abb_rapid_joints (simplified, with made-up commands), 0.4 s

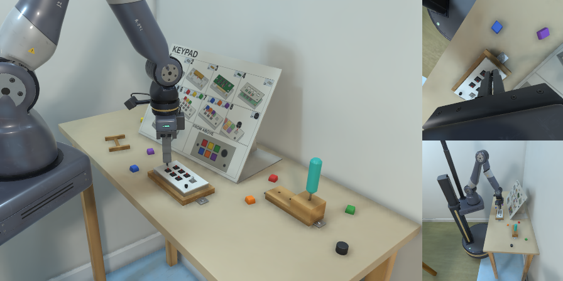R joints 36 38 116 0 27 -160, 326 -189 856, -1 0 -100, 82 57 0, 6. Torso joints 533. Camera -389 -670 1308, 81 40 -43, 45 -89 1
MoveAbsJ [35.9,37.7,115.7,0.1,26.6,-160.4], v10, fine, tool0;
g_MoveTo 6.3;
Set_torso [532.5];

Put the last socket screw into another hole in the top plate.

MoveAbsJ [35.9,38.7,115.4,0.1,25.9,-160.4], v20, fine, tool0;
g_MoveTo 3.7;
